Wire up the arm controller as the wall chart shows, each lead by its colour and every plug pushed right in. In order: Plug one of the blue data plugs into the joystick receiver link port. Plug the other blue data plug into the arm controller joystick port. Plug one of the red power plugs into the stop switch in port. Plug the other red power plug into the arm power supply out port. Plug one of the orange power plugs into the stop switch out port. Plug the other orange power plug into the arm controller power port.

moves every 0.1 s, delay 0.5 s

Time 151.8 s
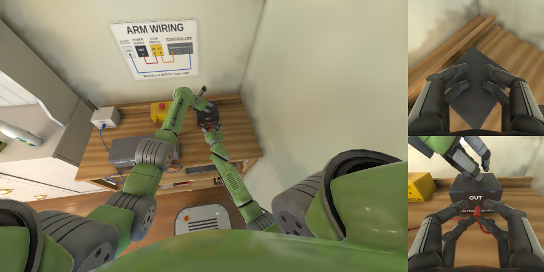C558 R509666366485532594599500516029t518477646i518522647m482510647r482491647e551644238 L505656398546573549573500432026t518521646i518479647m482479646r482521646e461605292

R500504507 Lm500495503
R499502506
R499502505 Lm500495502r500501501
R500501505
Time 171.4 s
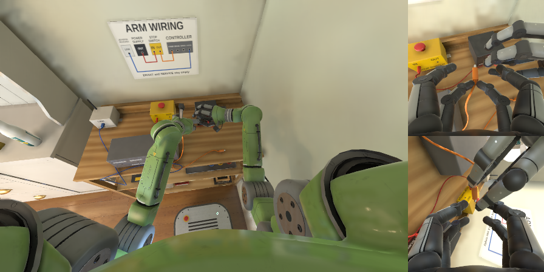C558 R494633357412537530463407508027t518479647i518521647m482521647r482479646e547633265 L480635349516565574598500480072t518544646i518456647m482491647r482509647e450622234

R509491502478517502500 L462533526500488501500
R509494506477519502500 L475529521501491501500
R509498508478520502500 L487523515501495501500
R509500509479521503500 L496515508
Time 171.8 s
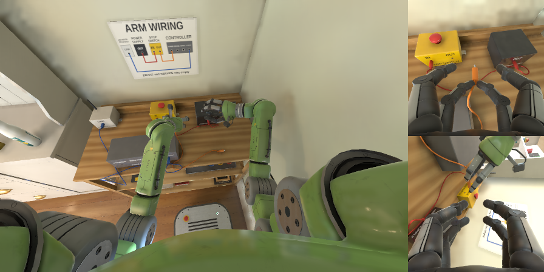C558 R503627357413538530463408512027t518479647i518521647m482521647r482479646e549631267 L463647359504567574600499495072t518544646i518456647m482491647r482509647e450625239

R509501509479522504500 L499508504
R508501508480523504500
R507502509480524504500
R507502509482524505500
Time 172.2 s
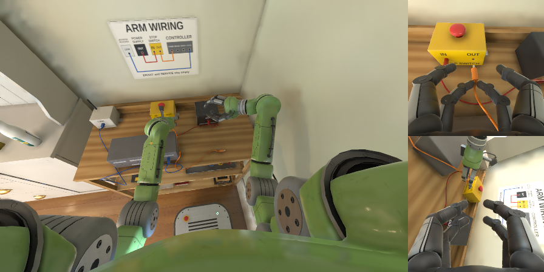C558 R507623359420547537472416546027t518479647i518521647m482521647r482479646e549627266 L447660370492567574599499511072t518544646i518456647m482491647r482509647e450628247

R507503509483524506500
R507503510483525506500
R507503510484525507500
R507503509486526507500
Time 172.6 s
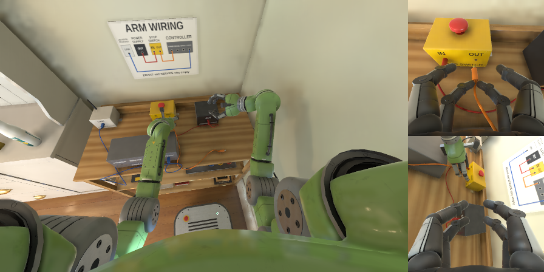C558 R511624363430556545496434575027t518479647i518521647m482521647r482479646e549624266 L446665373491567574599500513072t518544646i518456647m482491647r482509647e450629250

R507503509487526507500
R507503509488527508500
R507503510488527508500
R506504510489528508500
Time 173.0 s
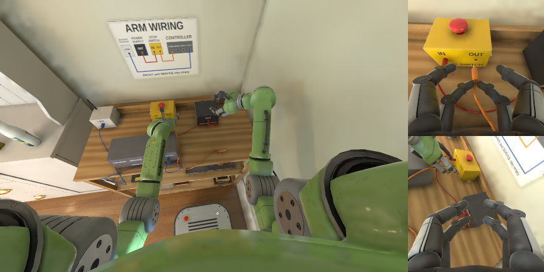C558 R514626368443564552530458585027t518479647i518521647m482521647r482479646e548621267 L446665373491567574599500513072t518544646i518456647m482491647r482509647e450629250

R506503509491527508500
R505503506494522507500
R503501504496515505500
R502500502498508502500
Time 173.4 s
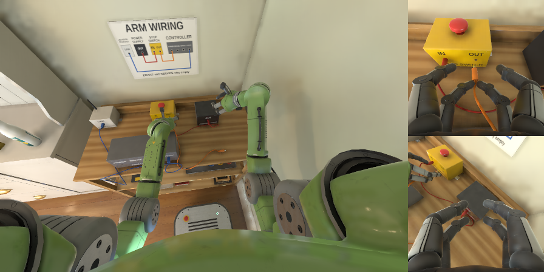C558 R518628373457569557565480573027t518479647i518521647m482521647r482479646e546619268 L446665373490567574599500513072t518544646i518456647m482491647r482509647e450629250

hold
hold
hold
Lt500509500i500489499m500502499r500498499
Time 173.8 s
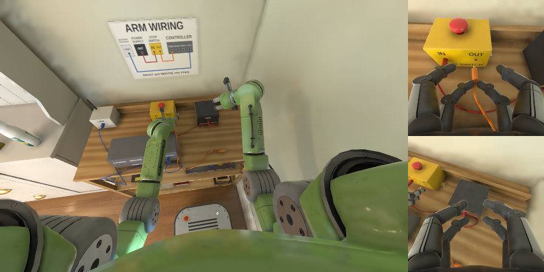C558 R521630377471574561589498546027t518479647i518521647m482521647r482479646e545617269 L446665373490567574599500513072t518544646i518456647m482491647r482509647e450629249

Lt500507501m500503499
Lt500511499i500489499m500504498r500497499
Lt500510499i500489498m500506498r500495498
Lt500509499i500490498m500507497r500493498
Lt500506500i500492499m500508498r500492498
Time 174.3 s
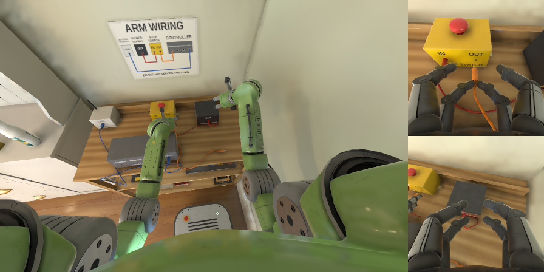C558 R521630378474574562592500539027t518479647i518521647m482521647r482479646e545616270 L446665373491567574599500513072t518544646i518456647m482491647r482509647e450629250

Lt500505500i500494499
Lt500505500i500496500r500492497
hold
hold
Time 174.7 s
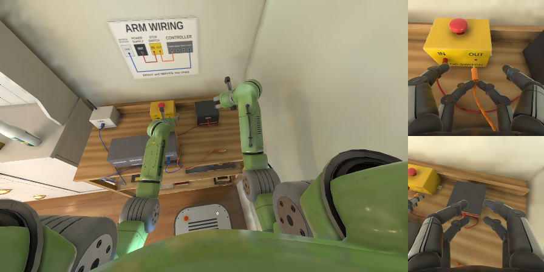C558 R521630378474574562592500539027t518479647i518521647m482521647r482479646e545616270 L446665373491567574599500513096t518556646i518444646m482491647r482510647e450629250

hold
L499501501501502500500
L499503503503505500500
L499504504503506500500
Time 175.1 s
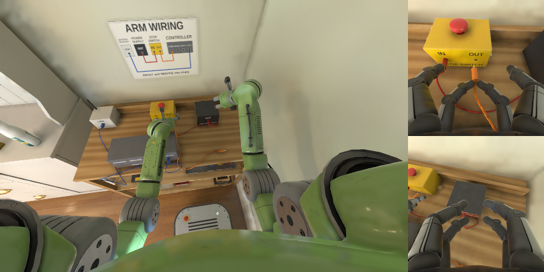C558 R521630378474574562592500539027t518479647i518521647m482521647r482479646e545616270 L446665373491567574599500513114t518565646i518434644m482491648r482509648e450629250

L499503504503506501500
L499502505504506501500
L499503504504506500500
L499502504
L499502503
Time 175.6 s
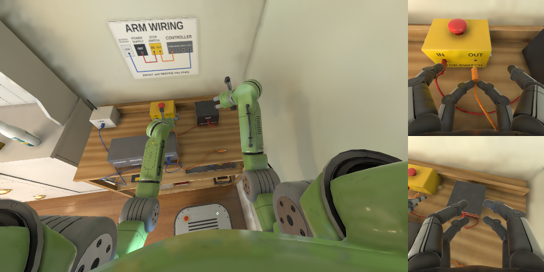C558 R521630378474574562592500539027t518479647i518521647m482521647r482479646e545616270 L446666374493565575600500509116t518566646i518434644m482491648r482509648e449629249

L499500503
L499500503
L499499502
L499499502
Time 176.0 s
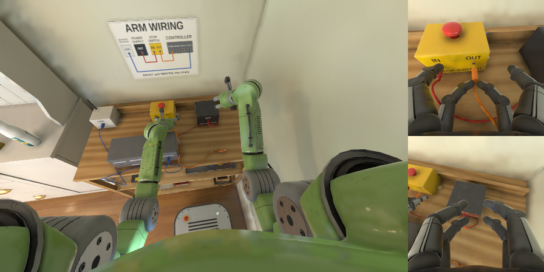C558 R521630378474574562592500539027t518479647i518521647m482521647r482479646e545616270 L446667376499562579600500501116t518566646i518434644m482491648r482509648e449630250

L500498503
L500498504
L500498504
L500499504
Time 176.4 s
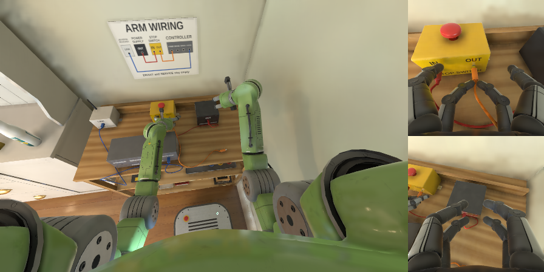C558 R521630378474574562592500539027t518479647i518521647m482521647r482479646e545616270 L445668378500561579600500500116t518566646i518434644m482491648r482509647e448630251

L500500505t500505500i500496500m500501499r500498499
L499499505r500497499
L498498505t500505499m500501498r500495497
L499497505t500506499i500496500r500493497
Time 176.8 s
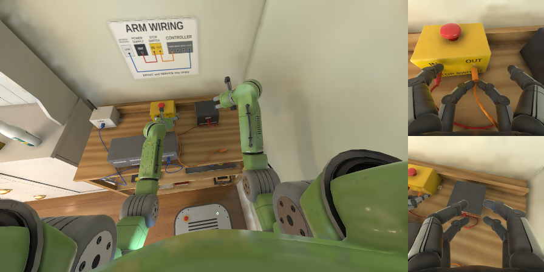C558 R521630378474574562592500539027t518479647i518521647m482521647r482479646e545616270 L445668379500562579600500500116t518566646i518434644m482491647r482509647e448630253

L500497506i500495499r500492496
L500497507t500505499r500491497
L499498508
L499498509
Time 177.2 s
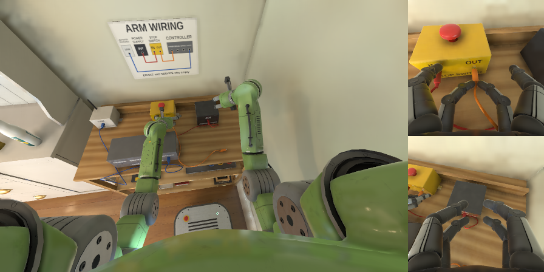C558 R521630378474574562592500539027t518479647i518521647m482521647r482479646e545616270 L445668380500562579600500500123t518570646i518430644m482491647r482510647e448630254

L498498510
L497497511t500506498i500495499r500501501
L498497512
L499496513t500506498i500493498r500502501
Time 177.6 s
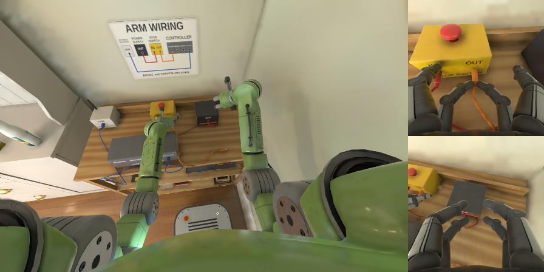C558 R521630379474574562592500539027t518479647i518521647m482521647r482479646e544616271 L445668381499562579600500501126t518576645i518430645m482490646r482508646e448630255

Lt500506497i500492497r500500501
L498497512t500506497i500491497r500498500
L499497508t500506497i500491497r500495500
L499497504
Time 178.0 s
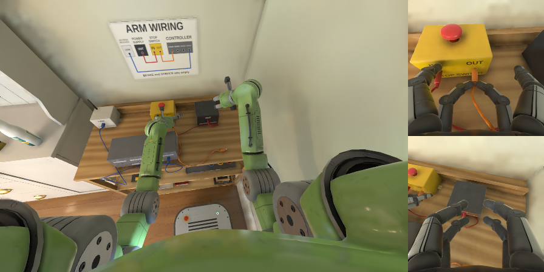C558 R521630379473574562592500539027t518479647i518521647m482521647r482479646e544616271 L444668382498562578600500502126t518578644i518431645m482489646r482508646e448630256

L500499501t500504497i500499501r500495498
L500500498t500505497i500504503r500495497
Li500504503
Li500504503m500503499
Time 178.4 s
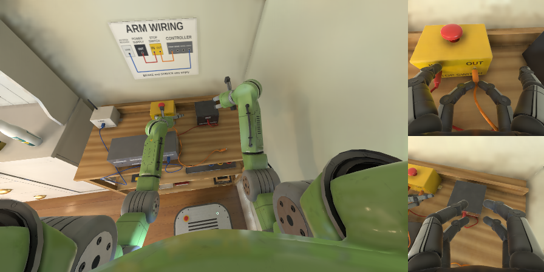C558 R521630379473574562592500539027t518479647i518521647m482521647r482479646e544616271 L445668382498562578600500503126t518587640i518430644m482492645r482511648e448630256

hold
Li500501502
Li500494497
Li500490495m500502499
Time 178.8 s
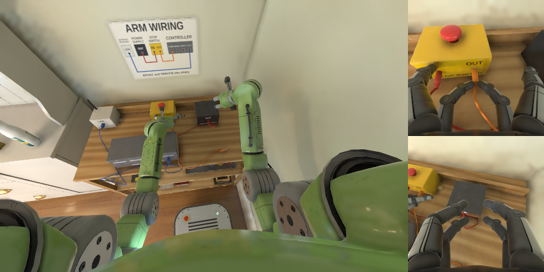C558 R521630378474574562592500539027t518479647i518521647m482521647r482479646e545616270 L445668380499562579600500501126t518593637i518423643m482491646r482510648e448630253

Li500490495r500495498
Li500490495m500502500
Li500490494
Li500490493m500501500
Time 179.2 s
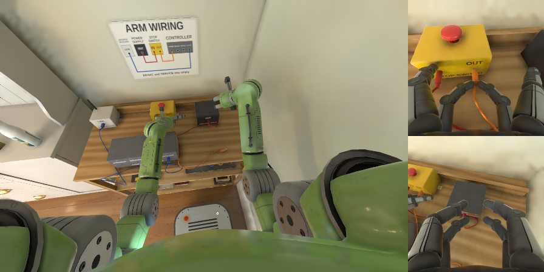C558 R521630378474574562592500539027t518479647i518521647m482521647r482479646e545616270 L445668380499561579600500501126t518595636i518423644m482490646r482509647e448630253

Li500491494
Li500492494
hold
hold
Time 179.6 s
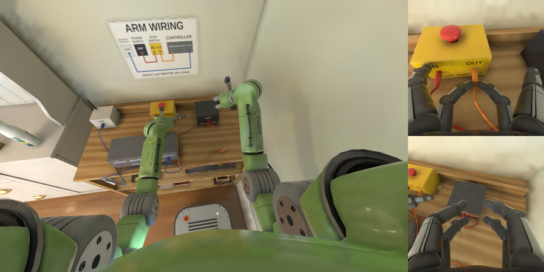C558 R521630378474574562592500539027t518479647i518521647m482521647r482479646e545616270 L445668380500561579600500500126t518595636i518413640m482490646r482509647e448630253

L501499499500495500500
L501499500500490500500
L500499501500492500500
L499499503
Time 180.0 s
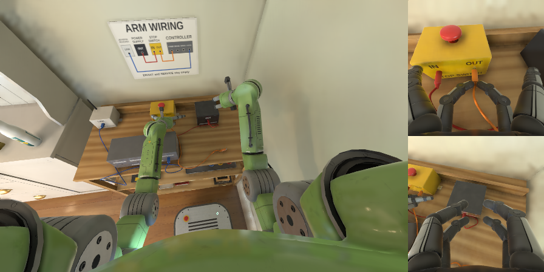C558 R521630378474574562592500539027t518479647i518521647m482521647r482479646e545616270 L445668380500561579600500500126t518595636i518402632m482490646r482509647e448630253

L500498504r500496498
L500498504
L500498505m500502500
L500499506
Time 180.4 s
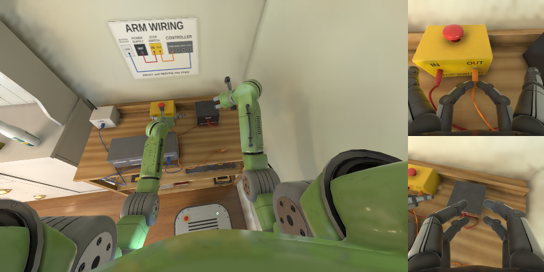C558 R521630378474574562592500539027t518479647i518521647m482521647r482479646e545616270 L445668380494562579600500507126t518595636i518399630m482489646r482508646e449630253

L500499507r500498499
L499498507
L499497508
L499497509
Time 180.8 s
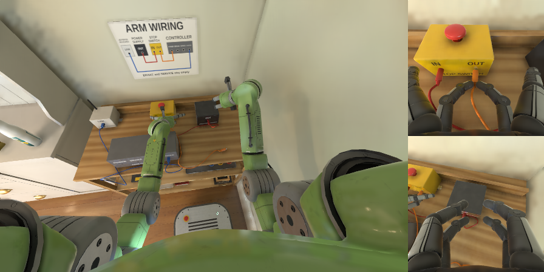C558 R521630378474574562592500539027t518479647i518521647m482521647r482479646e545616270 L445668381492562578600500510126t518595636i518399630m482489646r482508645e449630255

L500497510
L500497511
L500497512
L500498512m500502500r500499500
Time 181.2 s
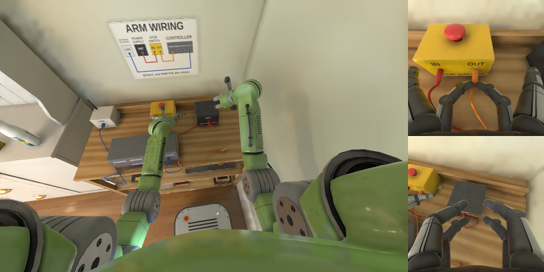C558 R521630379474574562592500539027t518479647i518521647m482521647r482479646e545616271 L445668382492563578600500510126t518595636i518399630m482488646r482507645e449630256

L500498512
L500497511
L500502502
L501501492
